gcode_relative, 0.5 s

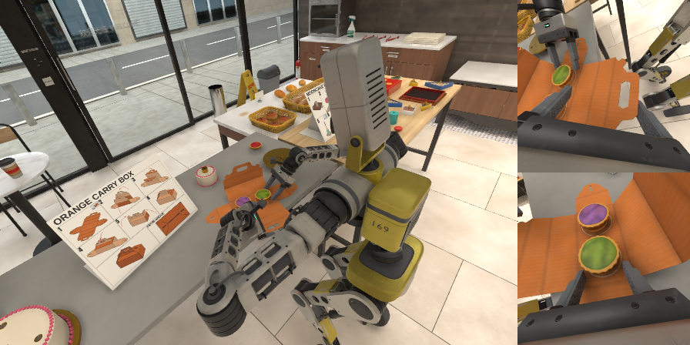R 426 15 17, 25 67 -70, 94 -35 0, 66. L 307 173 59, 13 -73 -67, -81 30 -50, 110. Base. Camera -196 607 781, 60 -53 -60, -71 -70 -10

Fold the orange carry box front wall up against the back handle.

T1 G91 G1 X0.0 Y0.0 Z0.0 A0.0 B0.0 C0.0 S66.4
T2 G91 G1 X52.3 Y-12.5 Z90.9 A0.0 B0.0 C0.0 S109.7
